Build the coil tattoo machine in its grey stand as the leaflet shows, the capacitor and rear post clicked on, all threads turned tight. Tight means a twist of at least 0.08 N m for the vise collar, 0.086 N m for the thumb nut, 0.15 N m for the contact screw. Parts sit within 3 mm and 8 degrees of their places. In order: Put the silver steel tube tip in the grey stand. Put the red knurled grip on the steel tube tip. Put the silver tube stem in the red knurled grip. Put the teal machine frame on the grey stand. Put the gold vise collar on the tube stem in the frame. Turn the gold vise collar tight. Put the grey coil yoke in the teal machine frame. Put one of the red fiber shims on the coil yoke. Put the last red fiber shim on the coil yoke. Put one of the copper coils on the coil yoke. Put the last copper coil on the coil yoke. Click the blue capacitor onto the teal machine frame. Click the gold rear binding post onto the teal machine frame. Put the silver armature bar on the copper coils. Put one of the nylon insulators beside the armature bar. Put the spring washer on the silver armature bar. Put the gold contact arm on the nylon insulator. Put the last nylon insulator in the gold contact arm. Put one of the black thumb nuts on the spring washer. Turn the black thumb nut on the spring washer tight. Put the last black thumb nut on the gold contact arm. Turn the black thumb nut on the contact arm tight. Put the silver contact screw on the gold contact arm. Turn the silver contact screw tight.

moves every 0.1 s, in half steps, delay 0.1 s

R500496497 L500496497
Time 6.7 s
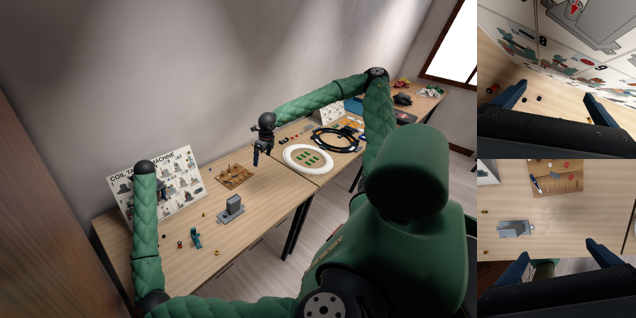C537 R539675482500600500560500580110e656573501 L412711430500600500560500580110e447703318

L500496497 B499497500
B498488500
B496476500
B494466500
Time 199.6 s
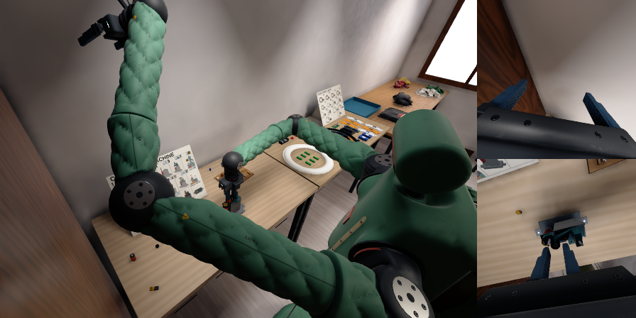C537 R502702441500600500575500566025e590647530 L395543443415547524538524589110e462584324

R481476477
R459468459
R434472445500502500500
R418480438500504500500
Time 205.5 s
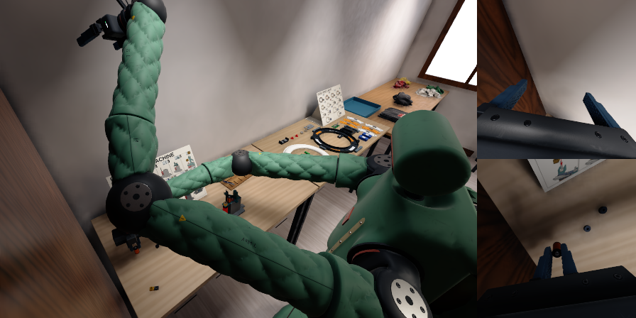C537 R408719384499600500587501549018e516653451 L394543442415547524538524590110e462583325

R587444540500534497500
R591450542500536497500
R594454545499538498500e546508578
R595460546499538498500
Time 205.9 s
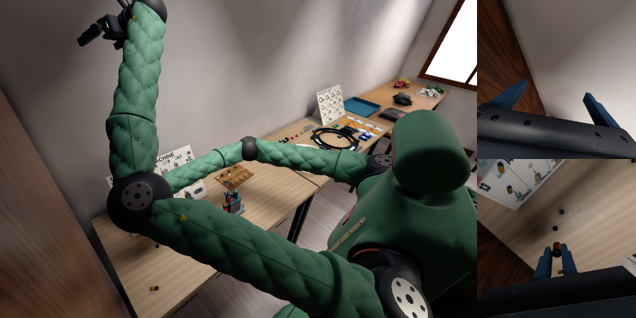C537 R426707393499600500597501526018e525649472 L394543442415547524538524590110e462583324

R595466546500540497500
R596468548500542497500
R597470549500542500500
R596474548500540500500
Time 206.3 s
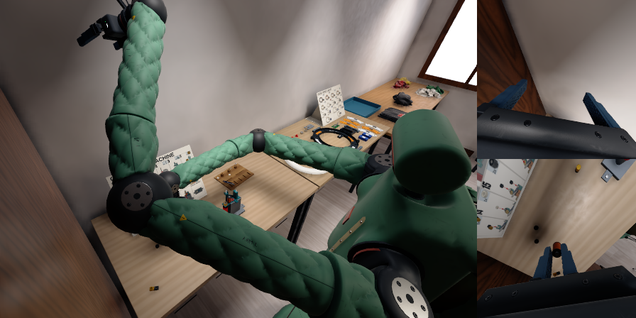C537 R446699403499600500600501496018e538649490 L394543442415547524538524590110e462583324

R596476548500540497500
R597480549500540497500
R597482549499540498500
R599484551499540498500
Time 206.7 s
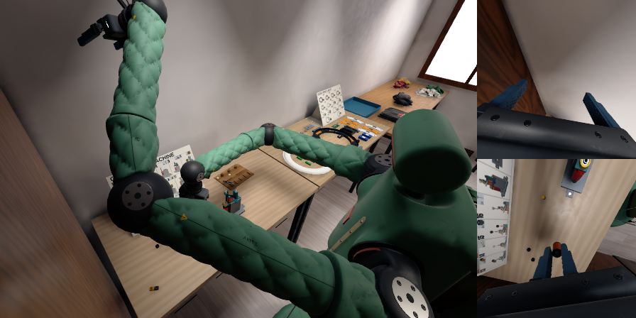C537 R467695414499600500594501466018e552649506 L394543443415547524538524589110e462583324

R598486554500538497500
R597490555500536497500
R595494556500536500500
R594500558500534500500
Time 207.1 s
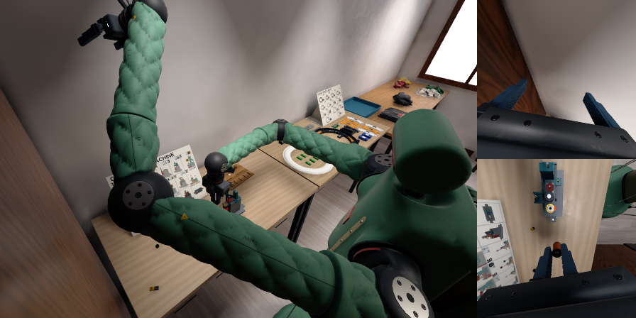C537 R488692426499600500581500441018e570649520 L395543443415546524538524589110e462583324

R589506559500528497500
R573516557500516497500
R549526550
R519528536
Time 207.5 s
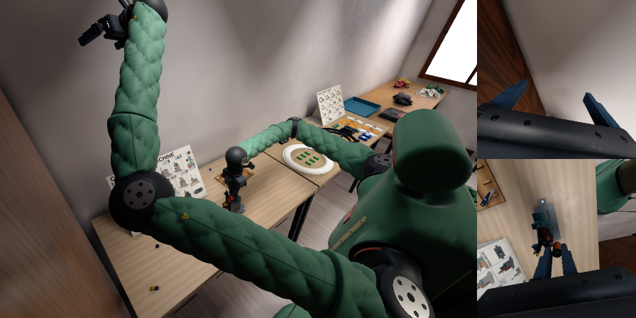C537 R506694439499600500567500426018e591651530 L395543443415546524538524589110e462583324

R495524519
R489520509
R492514506
R495506504
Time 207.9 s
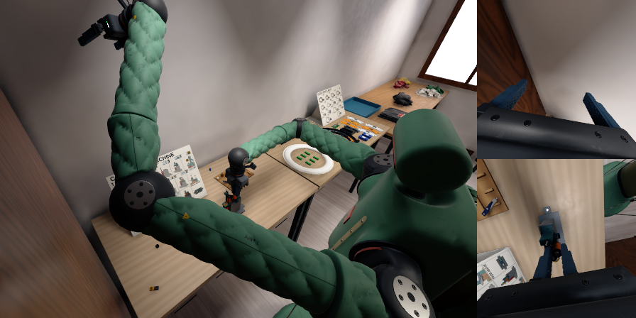C537 R507700445500600500567500426018e597653532 L394543443415547524538524589110e462584324

R498500501
R502498499
R502496499500502500500
R500496497
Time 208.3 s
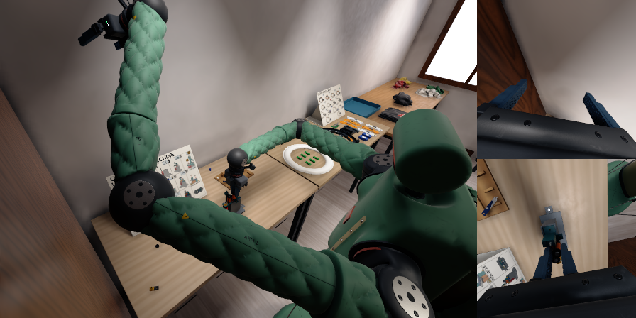C537 R507702446500600500567500426018e598653532 L395543443415546524538524589110e462583324

hold
hold
hold
hold
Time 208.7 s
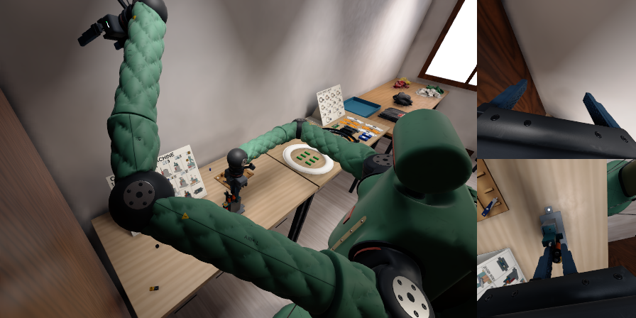C537 R506702446500600500567500425018e597653532 L395543443415547524538524589110e462584324

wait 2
R499498498501500502500e494498499
R497498503
R494498505501498502500
R495500504501498502500
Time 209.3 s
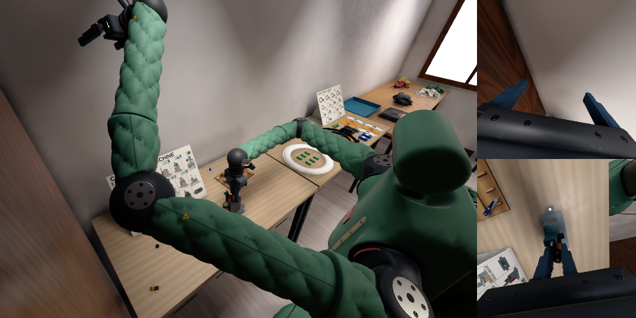C537 R506702447499600500567501426018e597653532 L394543443415547524538524589110e462584324

hold
R500502497
R502504496
R502506496
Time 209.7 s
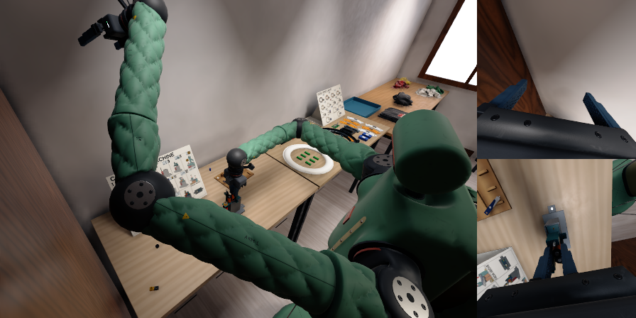C537 R505703447499600501567501426018e598653532 L395543443415547524538524589110e462584324

R500506497
R500504497
hold
hold
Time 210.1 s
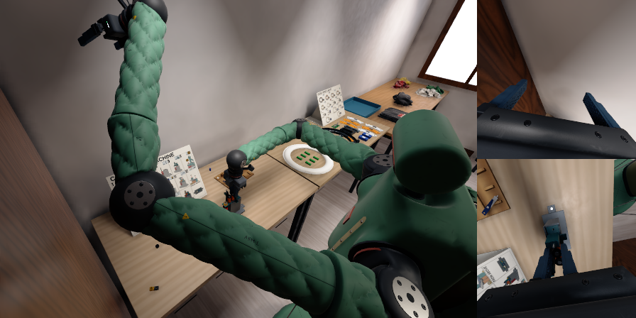C537 R505704447499600501567501426018e598654532 L394543443415547524538524589110e462584324

R502496496500500500510
R502496496500500500505
hold
hold
hold
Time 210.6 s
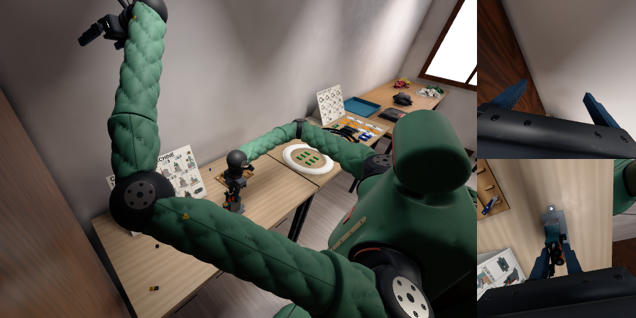C537 R505704447499600501567501426024e598654532 L395543443415547524538524589110e462584324

hold
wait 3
R506488492
R511478488
R508464491
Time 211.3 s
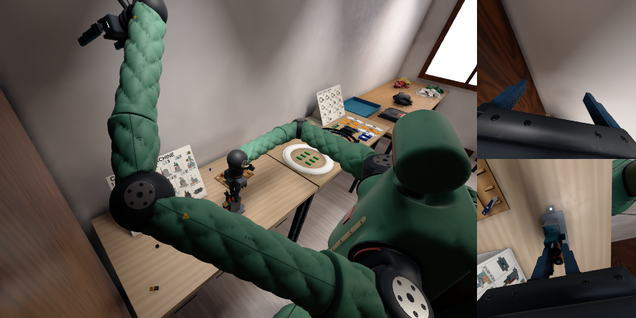C537 R506703447499600501567501426023e598653532 L394543443415547524538524589110e462584324

R500454497
R491454520500494500500
R478462546500484500500
R469474569500470500500
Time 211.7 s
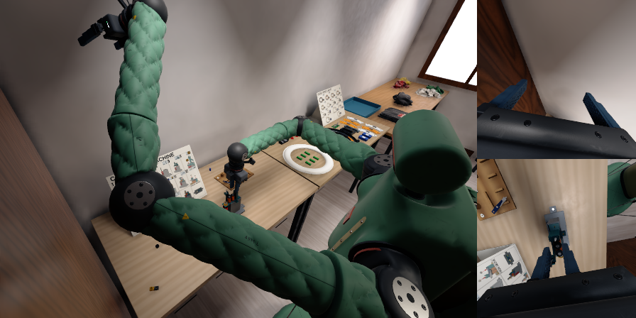C537 R505694450499600500570501429023e598650533 L395543443415547524538524589110e462584324

R465488583502458499500
R461498589502452499500
R462504586500450500504e508488504
R462508586501450502500e504490502
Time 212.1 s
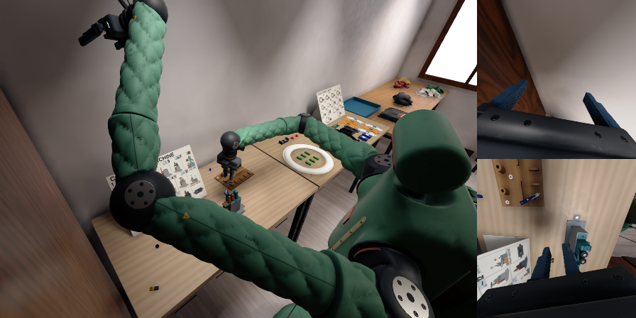C537 R496693468500600500589500454023e603647535 L395543443415547524538524589110e462584324

R463512584501450502500e499504498
R463518582502448499500e492510496
R463520582502448499500e489508496
R465524580501448502500e485510494
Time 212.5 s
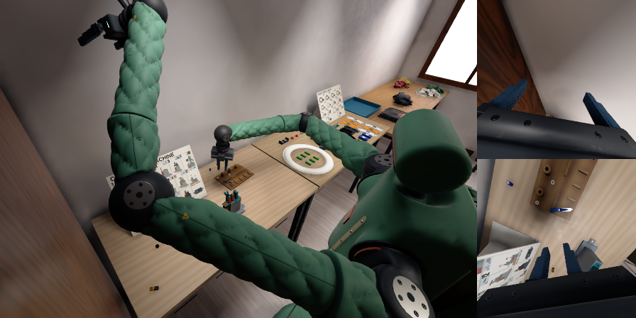C537 R488697487500600500600500492027e605645536 L395543443415546524538524589110e462584324

R465528580501448502500e482508494
R465532578501450502500
R464538579500448500500
R466544575502450499500
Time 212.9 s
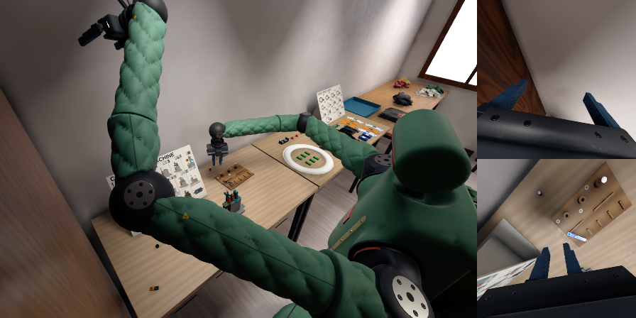C537 R480704506500600500595500531027e604646536 L395543443415547524538524589110e462584324

R466548575503454500500
R467556571501458502500
R472564564501462502500
R478564552501474502500
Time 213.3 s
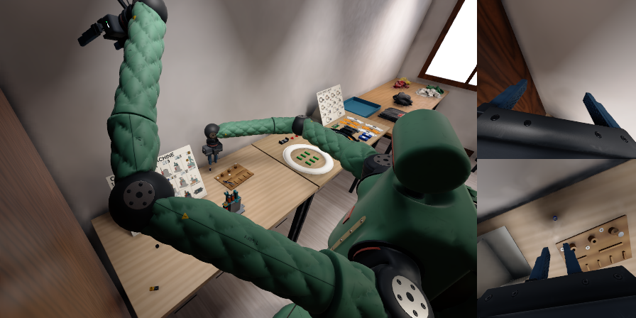C537 R472717523500600500579500561027e599649534 L394543443415547524538524589110e462584324

R484556537501488502500
R490542519501496502500
R496532508
R498518504
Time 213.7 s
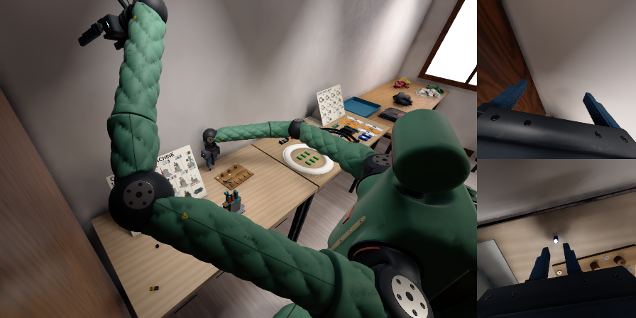C537 R469729530500600500573500568027e596654531 L394543443415547524538524589110e462584324

R500506500
R500498497
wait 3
R500496497
hold
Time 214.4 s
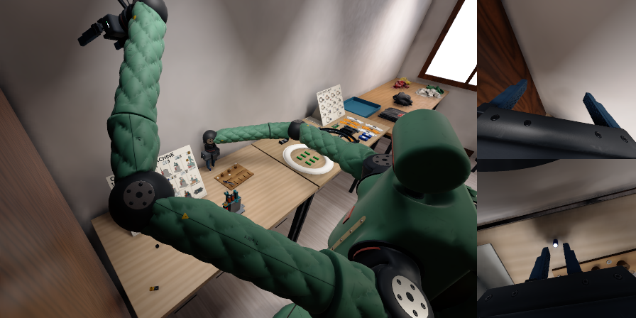C537 R468731531500600500573500568027e595655531 L394543443415547524538524589110e462584324

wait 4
R500508497
R502520496
R502522496
R500516497
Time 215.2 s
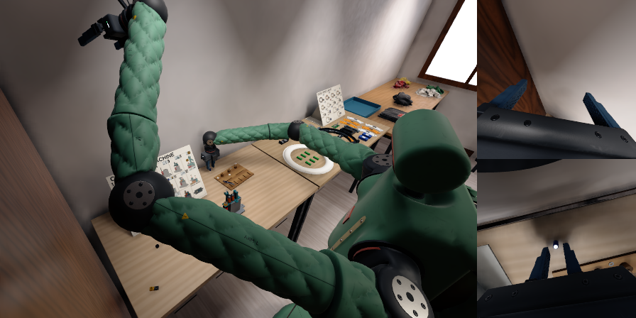C537 R468733531500600500573500568027e595656531 L395543443415547524538524589110e462584324

R500512497
R502506496
hold
hold
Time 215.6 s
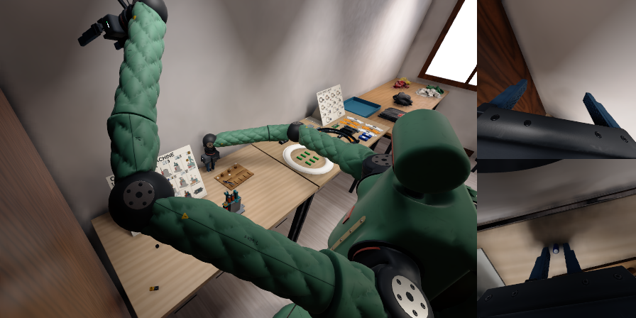C537 R468737531500600500573500568027e594658530 L394543443415547524538524589110e462584324

R502496499500500500473
hold
hold
hold
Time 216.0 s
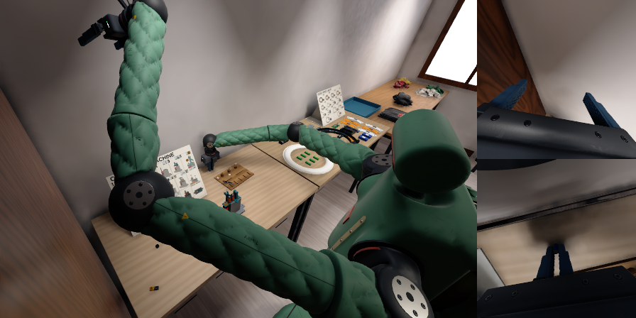C537 R468737531500600500573500568010e594658530 L395543443415547524538524589110e462584324

hold
hold
R500484497
R506470498
R528460500
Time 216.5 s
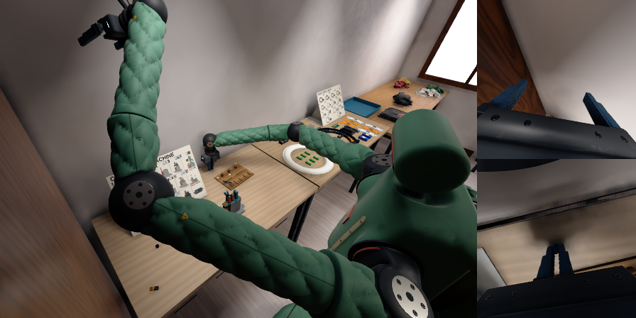C537 R468735531500600500573500568010e594658530 L394543443415547524538524589110e462584324

R555454501
R576446495
R586440482
R590440468
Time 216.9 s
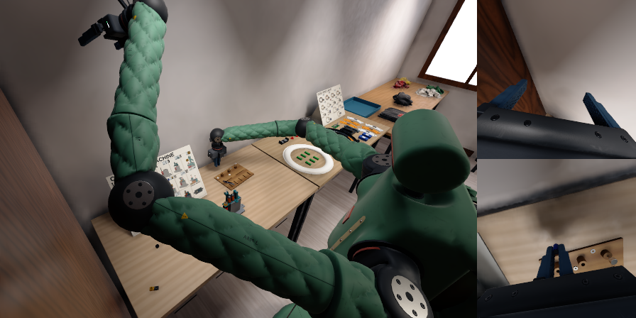C537 R481725530499600500573500568010e606653535 L395543443415546524538524589110e462584324

R587442455
R580446443e551478512
R575450434
R571454426
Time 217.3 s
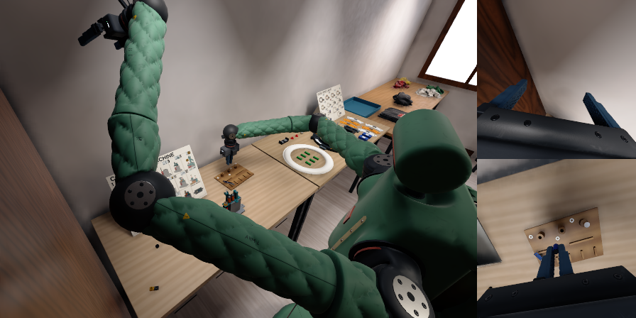C537 R502712519499600501573500568010e627646540 L395543443415547524538524590110e462584324

R568458419499498498500
R563462412
R557464409
R552468403
